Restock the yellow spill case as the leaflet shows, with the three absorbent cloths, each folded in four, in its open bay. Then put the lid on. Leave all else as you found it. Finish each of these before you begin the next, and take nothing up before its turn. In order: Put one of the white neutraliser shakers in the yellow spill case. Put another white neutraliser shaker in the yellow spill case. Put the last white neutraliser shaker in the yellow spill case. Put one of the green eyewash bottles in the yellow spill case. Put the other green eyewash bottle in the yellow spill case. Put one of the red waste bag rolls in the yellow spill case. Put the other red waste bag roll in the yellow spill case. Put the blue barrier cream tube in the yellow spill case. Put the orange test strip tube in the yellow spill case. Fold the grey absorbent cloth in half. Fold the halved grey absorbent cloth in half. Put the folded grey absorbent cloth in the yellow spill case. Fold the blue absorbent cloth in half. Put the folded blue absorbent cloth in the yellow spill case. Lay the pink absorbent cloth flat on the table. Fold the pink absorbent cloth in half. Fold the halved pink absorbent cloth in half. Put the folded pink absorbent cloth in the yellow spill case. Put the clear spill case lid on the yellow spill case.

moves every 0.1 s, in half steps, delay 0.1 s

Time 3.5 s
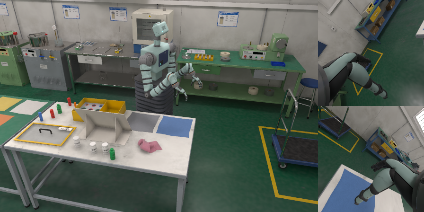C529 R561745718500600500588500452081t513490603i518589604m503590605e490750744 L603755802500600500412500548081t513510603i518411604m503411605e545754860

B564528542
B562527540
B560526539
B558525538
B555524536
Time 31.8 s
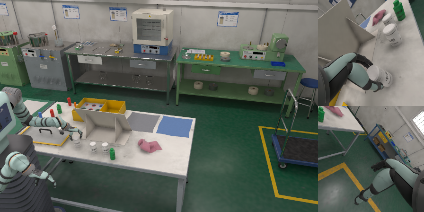C529 R351745475500600500600500497081t513490603i518589604m503590605e276750466 L342783624500600499414500450050t513492604i518430605m504429605e251750636

L498498501501500502500t500495500i500505500m500505500
Li500505500m500505500
Lt500496500i500502500m500505500
Lt500501500i500499500m500502500
Lt500493499i500504499m500502499
Lt501486498i500509499m500504499
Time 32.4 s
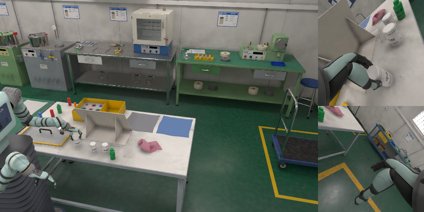C529 R351745475500600500600500497081t513490603i518589604m503590605e276750466 L342783624499600500414499450040t513487604i518435605m504435605e252750636

Lt501480496i500513498m500506498
hold
Lt501480496i499513498m500508498
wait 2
L500482500
L500468500
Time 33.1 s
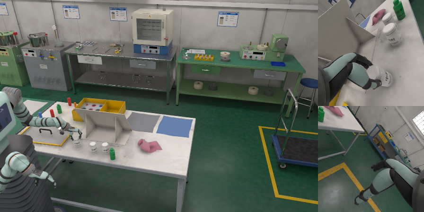C529 R351745475500600500600500497081t513490603i518589604m503590605e276750466 L342782624499600500414499450039t513487604i517436605m503435605e252750635

L498464501
L491468504
L474476515
L454486529
L435490540e428470535
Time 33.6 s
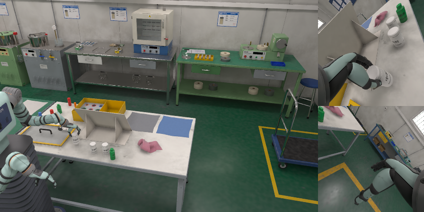C529 R352745475500600500600500497081t513490603i518589604m503590605e276750466 L337775627499600500414499450039t513487604i517436605m503435605e247749637

L422492551e412458542
L419494557e409448541
L424494559
L439490558
L454488557
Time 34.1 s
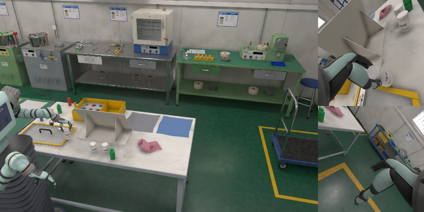C529 R351744475500600500600500497081t513490603i518589604m503590605e276750466 L316774643499600499413499450039t513487604i517436605m503435605e224735647

L466484563
L470480568
L476476571
L483472575
L491468573e491444537
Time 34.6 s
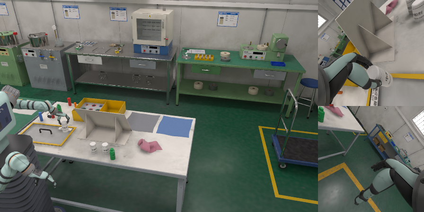C529 R351744475500600500600500497081t513490603i518589604m503590605e276750466 L309769662499600499413499450039t513487604i517436605m503435605e215719656

L499466572502500499500
L508462567
L513458565
L518454565
L518452565
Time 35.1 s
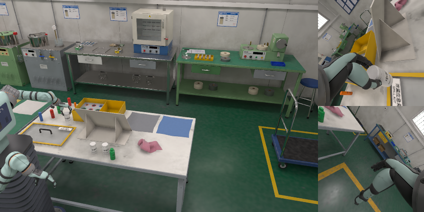C529 R351744475500600500600500497081t513490603i518589604m503590605e276750466 L311759681499600499413499450039t513487604i517436605m503435605e217706665

L519456562
L522464560
L527476556500498500500
L531486551502496499500
L543490548502494499500
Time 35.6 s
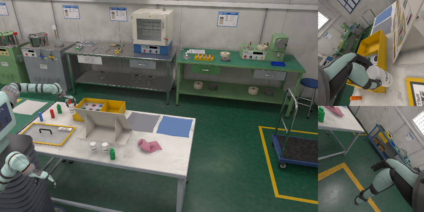C529 R351744475500600500600500497081t513490603i518589604m503590605e276750466 L318751698499600499414499449039t513487604i517436605m503435605e226699672

L555490545502494499500
L566492540502494499500
L573494536502494499500
L575494535502494499500
L576494533
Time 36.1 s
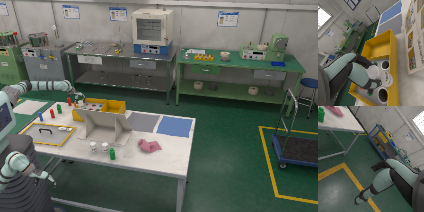C529 R351744475500600500600500497081t513490603i518589604m503590605e276750466 L336751711500600499417499444039t513487604i517436605m503435605e246699678

L576498530502496499500
L575504526
L560518518
L540532510t500480496m501507499
L519544502
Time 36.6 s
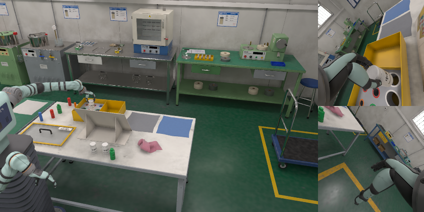C529 R352745475500600500600500497081t513490603i518589604m503590605e276750466 L354755718500600500418499442039t513487604i517436605m503435605e266704677

L503550496
L498544496
L498532496
L498516496
hold
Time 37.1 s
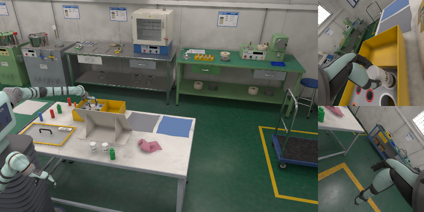C529 R351744475500600500600500497081t513490603i518589604m503590605e276750466 L355766718500600500418500443039t512486604i517436605m504435606e269710674

hold
hold
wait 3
L498494496
hold
Lt502480496
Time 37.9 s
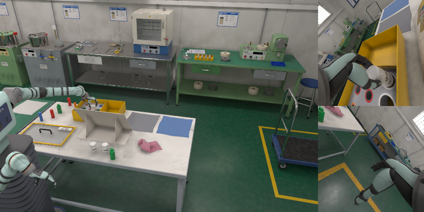C529 R351744475500600500600500497081t513490603i518589604m503590605e276750466 L355766718500600500418500443039t512486604i517436605m504435606e269710674

hold
hold
L497496499
L497500499
L499504498
L499506498
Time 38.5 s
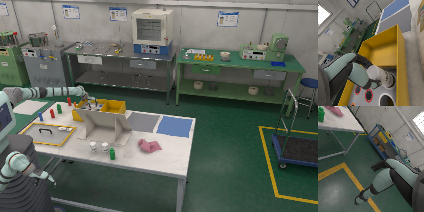C529 R351744475500600500600500497081t513490603i518589604m503590605e276750466 L355767718500600500418500443039t512486604i517436605m504435606e269711674

L496506497
L496506497
L497506499
L499506498
L498506496
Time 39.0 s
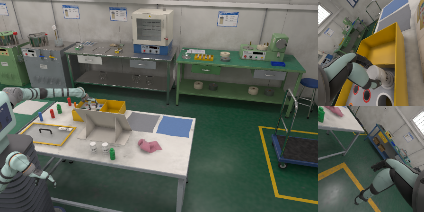C529 R351744475500600500600500497081t513490603i518589604m503590605e276750466 L355770718500600500418500443039t512486604i517436605m504435606e270712673

L496506497t503480496
L497506499
L499504498
L499504498
L496506497
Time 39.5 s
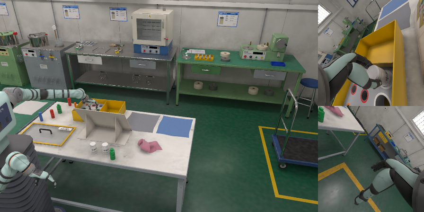C529 R351744475500600500600500497081t513490603i518589604m503590605e276750466 L355773718500600500418500443039t514487604i517435605m504435606e271714672

L496508497
L497506499
L499506498
L499506498
L499506498
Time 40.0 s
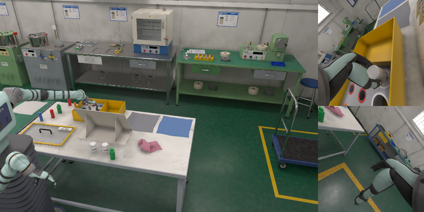C529 R351744475500600500600500497081t513490603i518589604m503590605e276750466 L355776718500600500418500443039t514487604i517435605m504435606e272715671

L496506497
L496506497
L496506497t500480496m500507498
L499506498
L499506498
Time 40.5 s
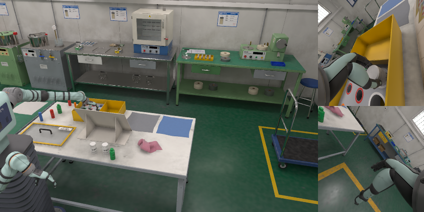C529 R351744475500600500600500497081t513490603i518589604m503590605e276750466 L354779718500600500418500443039t514487604i517435605m504435606e273717670

L499504498
L497504499
L496506497
L498504496
hold
